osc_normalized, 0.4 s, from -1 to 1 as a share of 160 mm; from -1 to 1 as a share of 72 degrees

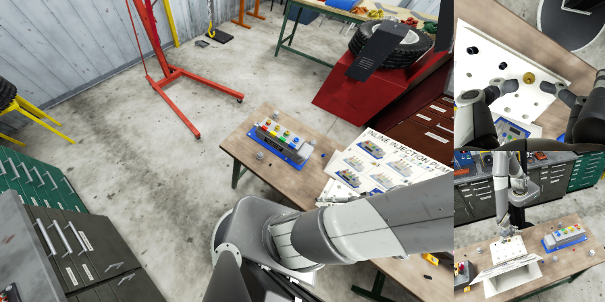R 283 -310 51, 0 -1 -100, -11 99 -1, 38, tips 0 -32 158, 30 124 157, 0 29 160, -30 124 157. Base. Camera 1 180 819, 46 17 -87, 35 -94 0

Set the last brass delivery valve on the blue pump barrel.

[0.002, 0.000, -0.147, 0.000, 0.000, 0.000, 0.57, 0.000, 0.021, -0.001, 0.000, 0.005, 0.000, 0.000, -0.025, 0.000, 0.000, 0.004, 0.002, 0.000, 0.000, 0.000]
